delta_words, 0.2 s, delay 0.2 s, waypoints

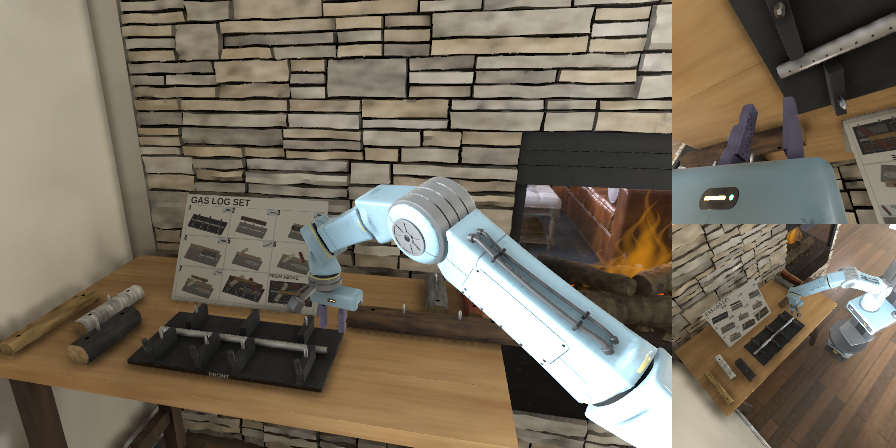R -29 525 850, 0 100 0, -90 0 43, 32. Base. Camera 615, -1 33 94, 100 2 0

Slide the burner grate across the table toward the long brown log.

R left 45 down 19 near 22 ccw 12 B500500500
